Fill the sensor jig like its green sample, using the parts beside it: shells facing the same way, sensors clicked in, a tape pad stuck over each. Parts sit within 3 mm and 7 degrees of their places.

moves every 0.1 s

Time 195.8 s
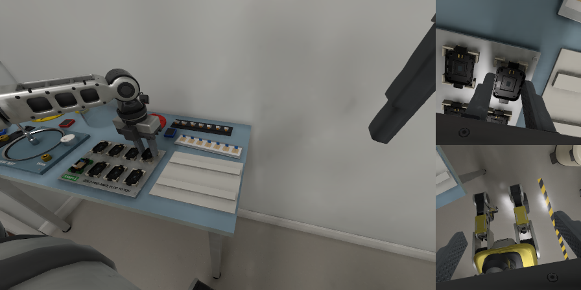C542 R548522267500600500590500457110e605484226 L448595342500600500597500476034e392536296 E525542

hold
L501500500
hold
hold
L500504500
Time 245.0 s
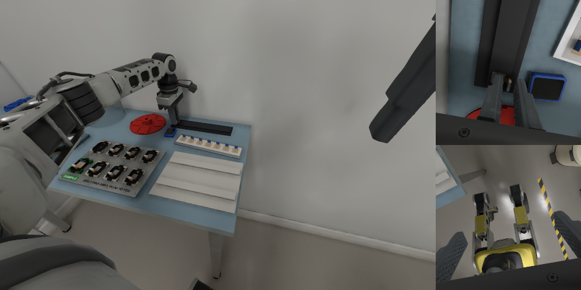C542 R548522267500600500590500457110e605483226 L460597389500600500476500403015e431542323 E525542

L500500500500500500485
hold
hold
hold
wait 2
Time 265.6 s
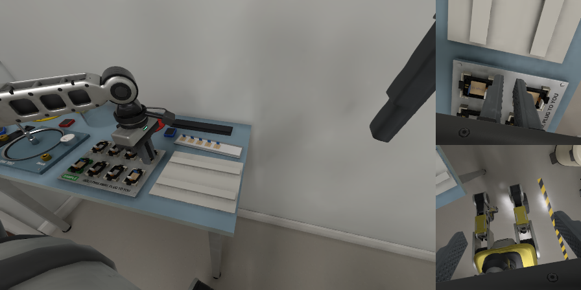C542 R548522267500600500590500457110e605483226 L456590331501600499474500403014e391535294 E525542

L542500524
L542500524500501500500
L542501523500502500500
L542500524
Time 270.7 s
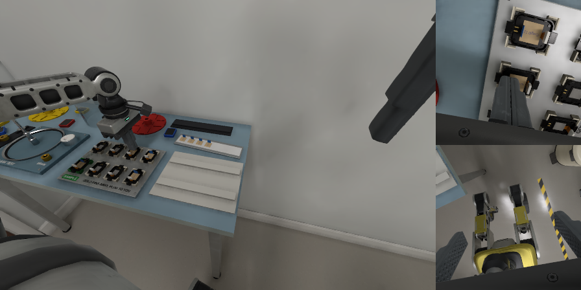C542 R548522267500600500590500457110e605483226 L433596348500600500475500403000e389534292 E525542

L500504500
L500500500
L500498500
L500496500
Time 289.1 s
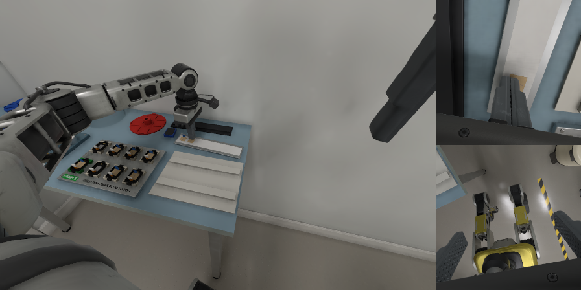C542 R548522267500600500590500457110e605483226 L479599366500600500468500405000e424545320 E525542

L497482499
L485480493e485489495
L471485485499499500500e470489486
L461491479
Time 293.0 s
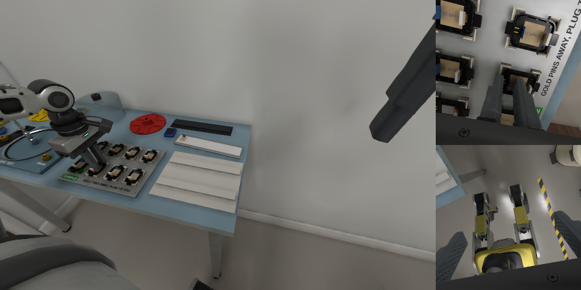C542 R548522267500600500590500457110e605483226 L413597332500600500476500403014e380525270 E525542

L500491500
L502483501
L513485508
L526491516500501500500
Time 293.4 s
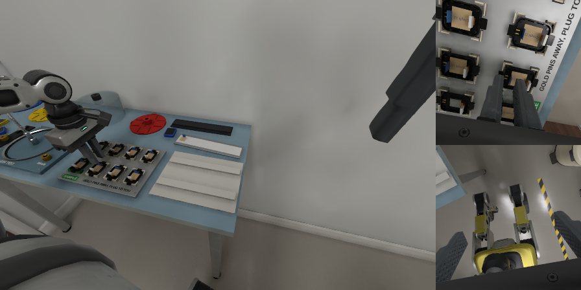C542 R548522267500600500590500457110e605483226 L415592333500600500476500403014e381526271 E525542

L535496523500502500500
L539499525500502500500
L541500526
L541500526500501500500
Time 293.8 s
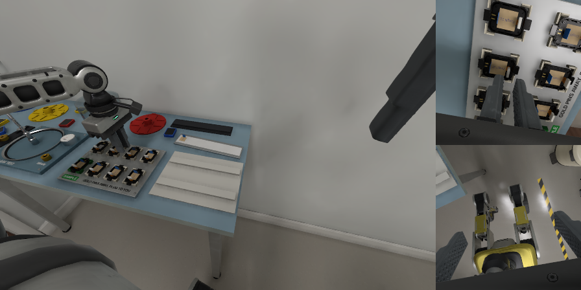C542 R548522267500600500590500457110e605483226 L430591342500600500474500404014e387532288 E525542

L541500526500502500500
L541500526
L541500526501502500500e530509534
L541500526
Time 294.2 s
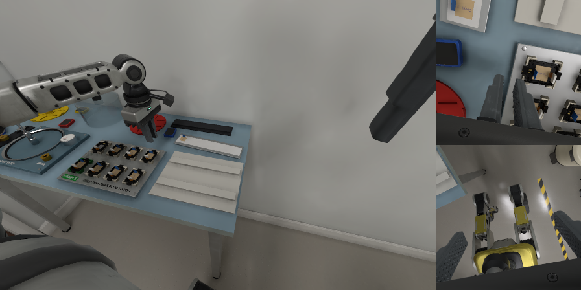C542 R548522267500600500590500457110e605483225 L451591355500600500471500404014e400538304 E525542

L541502526500502500500
L540505525
L533509522501501499500
L525512516501501499500
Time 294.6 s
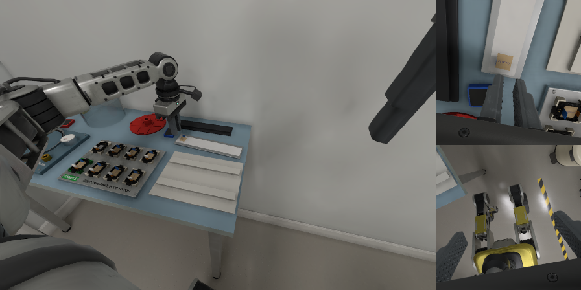C542 R548522267500600500590500457110e605483225 L466592365500600499469499405014e416542316 E525542

L513508508
L504503503
hold
L500500500
L500501500
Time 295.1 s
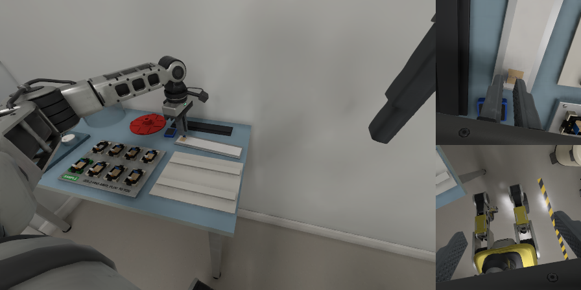C542 R548522267500600500590500457110e605483226 L471595368500600500468500405014e419543318 E525542

L500508501
L499514501500500501500
L499512501
hold
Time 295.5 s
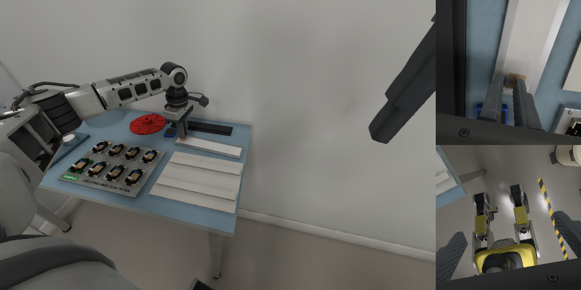C542 R548522267500600500590500457110e605483225 L471599369500600500468500405014e420545318 E525542

hold
L500500500500500500486
hold
hold
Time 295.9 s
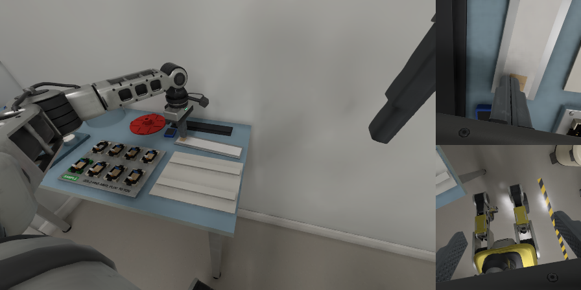C542 R548522267500600500590500457110e605483226 L471599369500600500468500405000e420545318 E525542

hold
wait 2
L500491500
L498482499
L485480497
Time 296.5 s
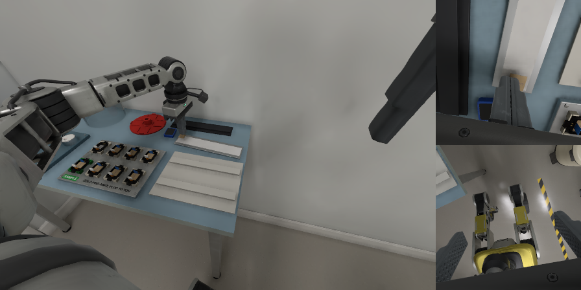C542 R548522267500600500590500457110e605483226 L470594368500600500468500405000e419544318 E525542

L470485495500499500500
L459491493
L454495492500499500500
L452498492500498500500
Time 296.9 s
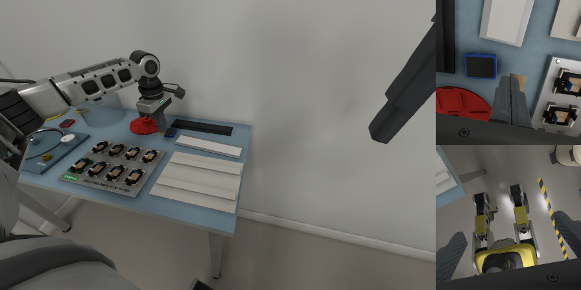C542 R548522267500600500590500457110e605483226 L451591366500600500470500405000e407541311 E525542

L453500492
L453500491499498500500
L452500491
L452500492500498500500
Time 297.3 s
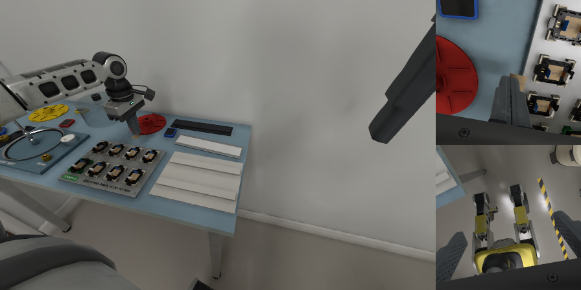C542 R548522267500600500590500457110e605483226 L430591362500600500473500404000e396538300 E525542

L452500492
L453500491500499500500
L454501492500498500500
L461506493
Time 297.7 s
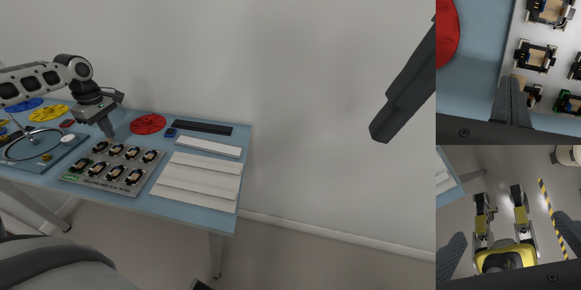C542 R548522267500600500590500457110e605483226 L412591359500600500475500403000e389533290 E525542

L470510495
L483508497
hold
hold
hold
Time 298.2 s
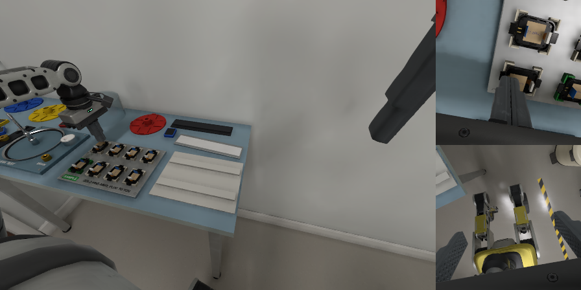C542 R548522267500600500590500457110e605483226 L403594357500600500475500403000e387532287 E525542

hold
L499503498
L498507495
L499510496
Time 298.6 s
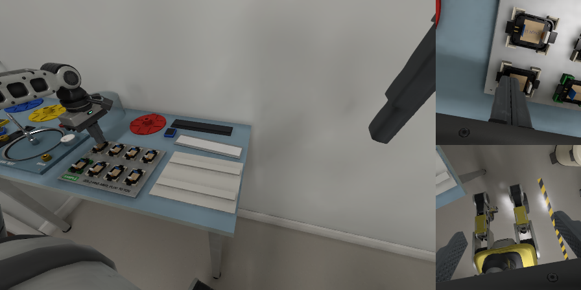C542 R548522267500600500590500457110e605483226 L403596356500600500475500403000e386532287 E525542

L500510498
L500504500
L500500500
L500498500
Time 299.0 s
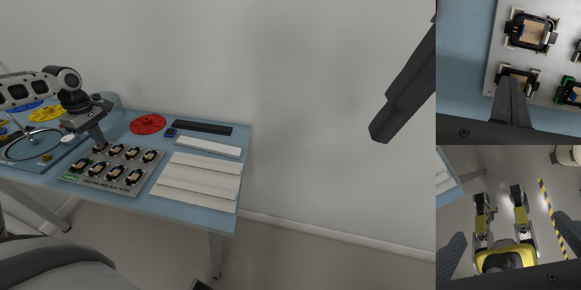C542 R548522267500600500590500457110e605483226 L403597356500600500475500403000e386532286 E525542

L500497500
L500497500
hold
hold
L500502500
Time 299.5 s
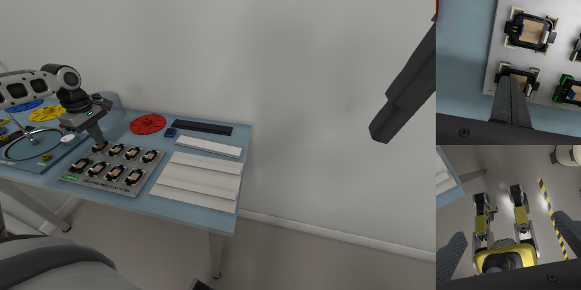C542 R548522267500600500590500457110e605483226 L403596356500600500475500403000e386532286 E525542

L500505500500500500514
hold
hold
hold
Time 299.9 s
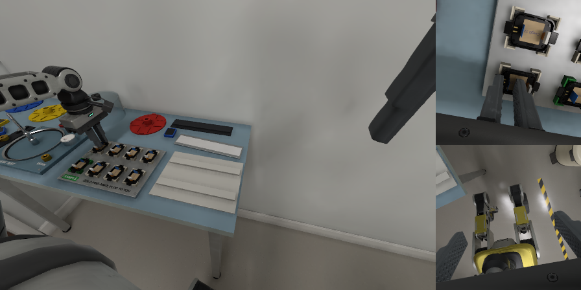C542 R548522267500600500590500457110e605483226 L403597356500600500475500403014e386532286 E525542

hold
hold
L500491500
L498481501500501500540
L489469503500500500540
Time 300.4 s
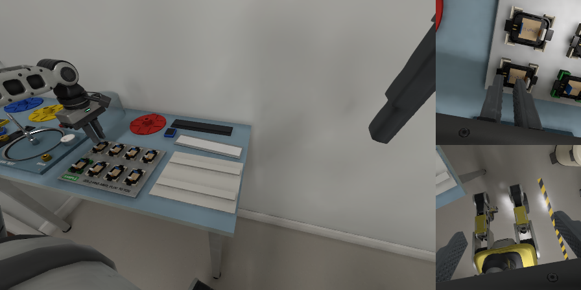C542 R548522267500600500590500457110e605483226 L402591356500600500474500403028e386531286 E525542

L478461505500500500540
L470459507500500500527
L467462508
L471473507
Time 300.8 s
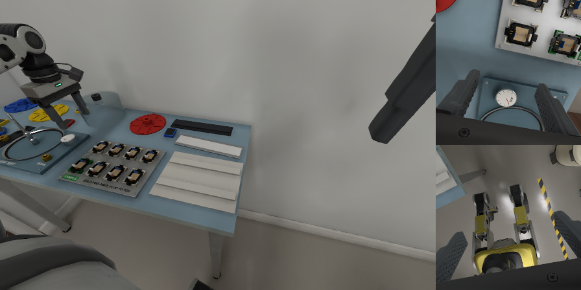C542 R548522267500600500590500457110e605483226 L391576359500600500475500403071e387531288 E525542

L478485506
L488494504
hold
hold
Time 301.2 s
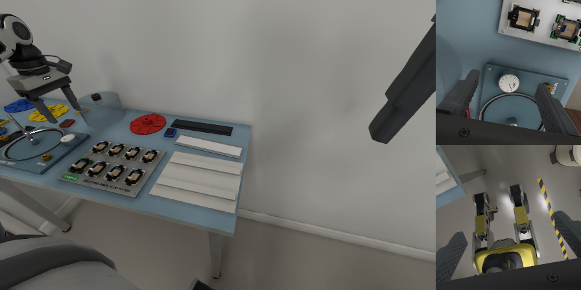C542 R548522267500600500590500457110e605483226 L385572360500600500475500403071e388532290 E525542

L500500500
hold
hold
hold
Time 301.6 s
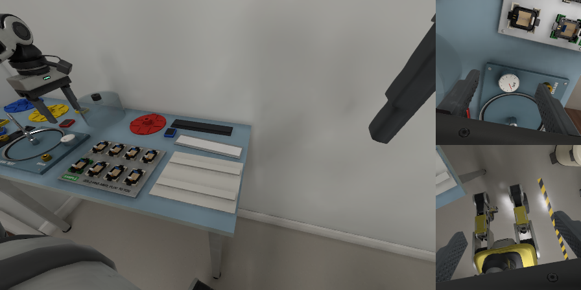C542 R548522267500600500590500457110e605483226 L385572360500600500475500403071e388532290 E525542

hold
hold
hold
hold
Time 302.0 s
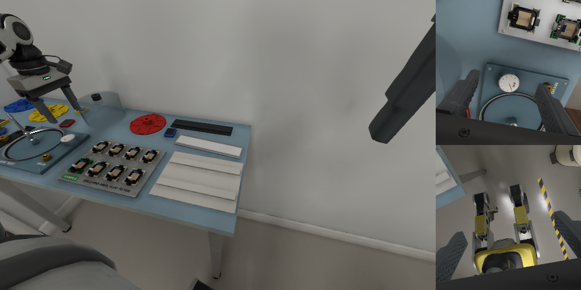C542 R548522267500600500590500457110e605483226 L385572360500600500475500403071e388532290 E525542

done
